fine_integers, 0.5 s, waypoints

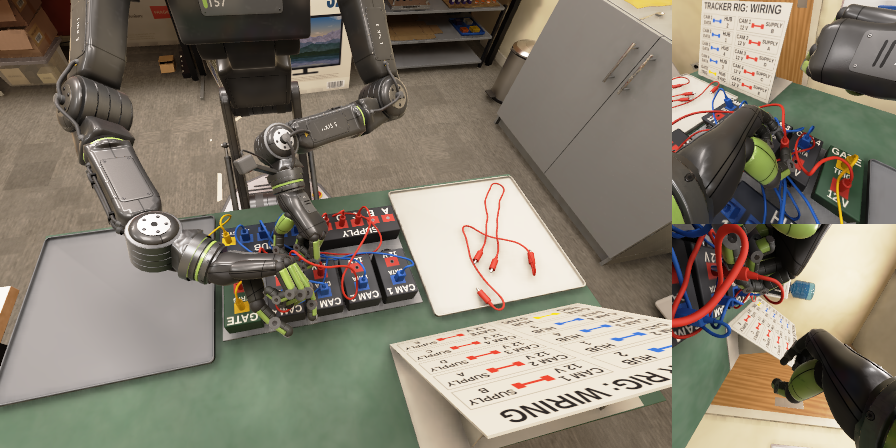R 704 21 174, 81 39 -44, -32 92 22, 13, tips 15 27 124, 15 67 125, 6 43 74, -10 41 66, -22 39 59. L 576 23 94, 49 -38 -79, -66 -75 -5, 2, tips 18 -34 106, 18 -57 108, 7 -45 64, -10 -43 57, -21 -42 52. Base. Camera 848 23 625, -54 16 -82, 21 98 5
70364,2088,17420,-2041,20442,4335,1317,1461,2694,12408,1497,6703,12534,603,4319,7444,-980,4053,6562,-2156,3870,5931,57570,2272,9402,26148,-10193,9262,231,1812,-3363,10649,1839,-5719,10811,677,-4469,6385,-982,-4306,5686,-2142,-4170,5181,0,0,0

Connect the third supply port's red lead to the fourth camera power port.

70381,2041,17406,-2038,20443,4340,1302,1478,2709,12408,1470,6674,12525,595,4321,7455,-985,4052,6552,-2135,3873,5935,58451,288,7089,26772,-9117,9258,0,1842,-3790,10434,1929,-5242,10552,679,-4467,6394,-990,-4309,5676,-2132,-4171,5147,15,-8,-1
